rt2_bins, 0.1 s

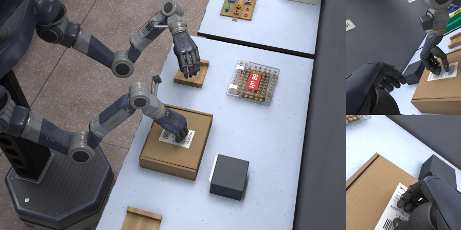R 613 -3 82, -3 10 -99, 100 -1 -3, 18, tips 15 30 124, 21 63 125, 4 63 125, -12 63 122, -27 66 109. L 597 192 184, 27 -43 -87, -45 74 -50, 59, tips 15 -10 125, 21 -84 126, 4 -84 126, -13 -85 122, -28 -87 109. Base. Camera 842 -820 1335, -16 57 -81, 96 27 -1

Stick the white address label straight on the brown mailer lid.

0 138 127 131 128 128 128 206 128 128 128 128 128 128 128 128 128 128 128 128 128 128 128 128 128 128 128 128 128 96 128 128 128 128 128 128 128 128 128 128 128 128 128 128 128 128 128 128
